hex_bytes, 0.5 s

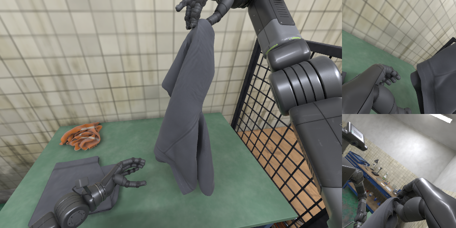R 61 33 392, -54 76 -35, -64 -64 -42, 0, tips 23 47 121, 20 62 125, 6 43 123, -12 49 122, -27 88 110. L -105 488 325, 95 24 18, 19 1 -98, 69, tips 15 -5 124, 21 -89 125, 4 -89 125, -12 -90 122, -28 -92 108. Base. Head -9 34. Camera 1454, 0 57 82, 100 0 0

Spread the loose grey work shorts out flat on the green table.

80A945688800800800FFF8008008008008008008008008008008008008008008009D480178B800800800463800800800800800800800800800800800800800800800800800800800800
